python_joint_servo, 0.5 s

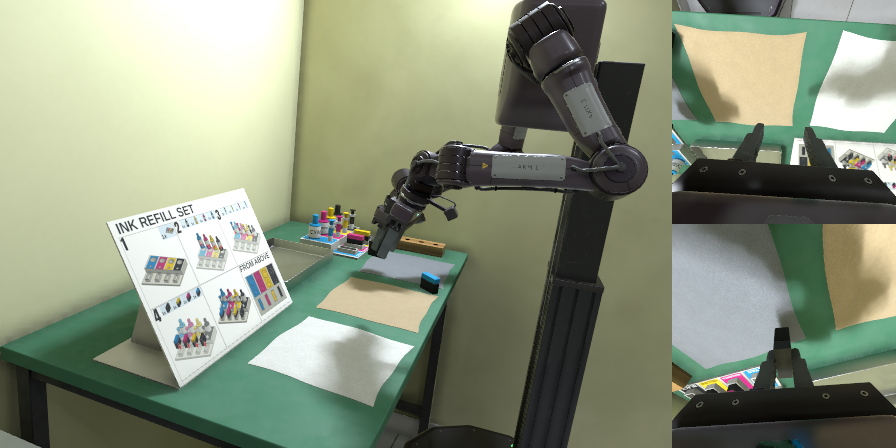R joints 2 15 -49 91 20 -73 49, 411 -65 82, 29 -9 -95, 31 95 0, 19. L joints -39 14 10 126 -40 -62 39, 319 253 171, 34 -3 -94, 8 100 0, 55. Torso joints 945. Base. Camera 106 1344 499, 29 -93 -25, -94 -32 9
right.servo_j([0.032, 0.256, -0.856, 1.583, 0.345, -1.271, 0.858])
right.gripper.move(0.019)
left.servo_j([-0.673, 0.245, 0.177, 2.207, -0.704, -1.081, 0.682])
left.gripper.move(0.055)
torso.move(0.945)
base.move(0.000, 0.000, 0.000)

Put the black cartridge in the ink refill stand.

right.servo_j([-0.157, 0.303, -0.454, 1.717, 0.036, -1.206, 0.726])
right.gripper.move(0.014)
left.servo_j([-0.672, 0.247, 0.176, 2.206, -0.701, -1.081, 0.682])
